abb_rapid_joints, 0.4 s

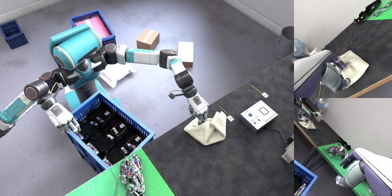R joints 133 60 -56 118 83 -91 43, 580 -200 918, 25 6 -97, 93 25 26, 30, tips 15 25 122, 23 70 123, 7 70 123, -9 31 79, -18 32 71. L joints 118 49 -63 79 61 -78 29, 797 326 792, 15 1 -99, -99 -8 -15, 33, tips 15 -23 122, 23 -71 123, 6 -72 123, -9 -32 79, -18 -32 70. Torso joints 17. Camera 1191 -187 1819, -51 30 -81, 55 83 -4
T_ROB_R: MoveAbsJ [133.3,59.7,-56.1,117.5,83.5,-90.9,42.5], vmax, fine, tool0;
T_ROB_R: g_MoveTo 30.2;
T_ROB_R: Set_thumb [14.8,24.7,122.1];
T_ROB_R: Set_index [23.5,70.1,122.8];
T_ROB_R: Set_middle [6.6,69.8,122.6];
T_ROB_R: Set_ring [-8.7,31.4,78.6];
T_ROB_R: Set_little [-18.4,31.8,70.6];
T_ROB_L: MoveAbsJ [117.8,49.0,-62.5,78.5,61.0,-77.7,29.3], vmax, fine, tool0;
T_ROB_L: g_MoveTo 33.5;
T_ROB_L: Set_thumb [15.0,-23.3,122.2];
T_ROB_L: Set_index [23.5,-71.4,123.2];
T_ROB_L: Set_middle [6.3,-72.1,123.3];
T_ROB_L: Set_ring [-8.7,-31.7,78.7];
T_ROB_L: Set_little [-18.3,-32.5,70.5];
Set_torso [17.3];

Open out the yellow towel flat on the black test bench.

T_ROB_R: g_MoveTo 30.0;
T_ROB_R: Set_thumb [14.6,24.2,121.6];
T_ROB_R: Set_index [23.5,69.6,122.8];
T_ROB_R: Set_middle [6.6,70.0,122.7];
T_ROB_R: Set_ring [-8.7,30.9,78.0];
T_ROB_R: Set_little [-17.7,32.6,70.3];
T_ROB_L: MoveAbsJ [118.2,47.8,-63.0,76.1,62.2,-80.9,29.0], vmax, fine, tool0;
T_ROB_L: g_MoveTo 33.7;
T_ROB_L: Set_thumb [15.1,-22.7,122.2];
T_ROB_L: Set_index [23.5,-71.9,123.4];
T_ROB_L: Set_middle [6.3,-72.3,123.2];
T_ROB_L: Set_ring [-8.8,-31.5,78.3];
T_ROB_L: Set_little [-17.9,-32.2,70.3];
